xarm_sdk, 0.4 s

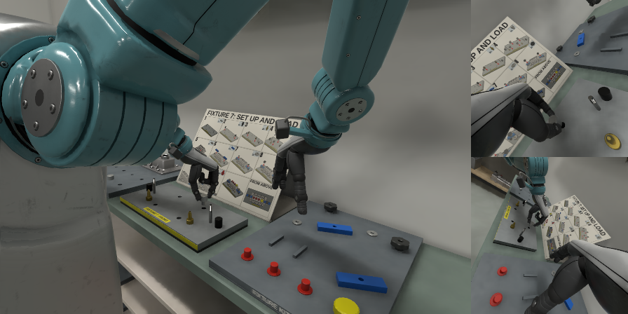R 400 -301 155, 0 0 -100, 73 68 0, 96, tips 15 -12 123, 21 106 124, 4 106 125. L 482 -38 63, 0 0 -100, -90 44 0, 8, tips 15 -30 124, 15 -61 126, 7 -45 63. Base. Camera -76 -456 355, 84 49 -25, 51 -86 4
right.set_servo_cartesian([400.3, -301.4, 155.3, 179.9, -0.2, 132.7])
right.set_gripper_position(850)
right.move_thumb(15.0, -11.9, 123.1)
right.move_index(21.2, 105.6, 124.2)
right.move_middle(4.1, 106.2, 125.3)
left.set_servo_cartesian([481.5, -37.6, 62.8, -179.9, -0.1, -116.4])
left.set_gripper_position(69)
left.move_thumb(15.1, -30.2, 124.4)
left.move_index(15.5, -61.5, 125.6)
left.move_middle(6.8, -44.5, 63.4)
base.move(0.0, 0.0, 0.0)

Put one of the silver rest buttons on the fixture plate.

left.set_servo_cartesian([482.2, -38.0, 56.0, -179.9, -0.2, -116.4])
left.set_gripper_position(0)
left.move_thumb(16.2, -43.5, 120.7)
left.move_index(17.5, -48.5, 121.6)
left.move_middle(6.8, -44.6, 63.3)
base.move(0.0, 0.1, 0.0)
